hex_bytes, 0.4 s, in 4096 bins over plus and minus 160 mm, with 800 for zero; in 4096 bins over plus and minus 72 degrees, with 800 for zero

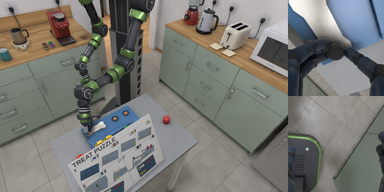R -466 1105 1117, -33 92 -20, -93 -29 21, 126, tips 0 -75 146, 12 74 147, -12 74 147. L -282 910 616, -1 100 1, 6 1 -100, 24, tips 0 22 145, 12 -20 146, -12 -19 146. Base. Camera 1826, 3 71 70, 100 -4 0

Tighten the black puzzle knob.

8008008008008008000008008008008008008008008008008057F780B7FE8002FFCC18008008008008008008007EC800800800800
